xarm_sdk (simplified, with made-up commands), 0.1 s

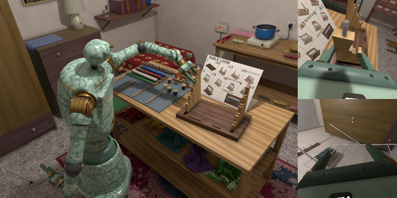R -229 -271 668, -80 45 40, -14 51 -85, 110. L 702 235 1010, 68 -43 -60, -53 -85 0, 72. Base. Camera 581 -1120 1767, -12 82 -56, 99 10 -7
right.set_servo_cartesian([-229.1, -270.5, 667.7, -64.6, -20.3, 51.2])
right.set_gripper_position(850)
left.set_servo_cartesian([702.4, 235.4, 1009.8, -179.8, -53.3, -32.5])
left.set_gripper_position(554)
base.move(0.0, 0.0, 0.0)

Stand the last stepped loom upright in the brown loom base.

right.set_servo_cartesian([-229.4, -270.6, 667.5, -64.5, -20.3, 51.2])
left.set_servo_cartesian([702.7, 233.9, 998.2, -179.1, -49.9, -33.0])
left.set_gripper_position(476)
